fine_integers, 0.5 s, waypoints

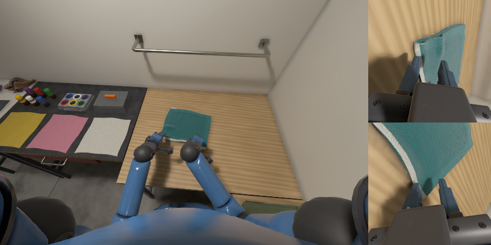R 463 -76 711, 59 -24 -77, 63 -45 63, 33. L 498 128 708, 73 -16 -67, 57 -41 72, 34. Base. Head 0 55. Camera 102 0 1412, 57 0 -82, 0 -100 0
46344,-7581,71078,22286,12257,5774,3258,49774,12797,70840,21051,12517,7988,3403,0,0,0,8,9583

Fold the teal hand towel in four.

47322,-5078,71612,24921,9318,4911,4158,48656,13852,71381,22581,9973,9662,4786,-1,0,0,8,9573
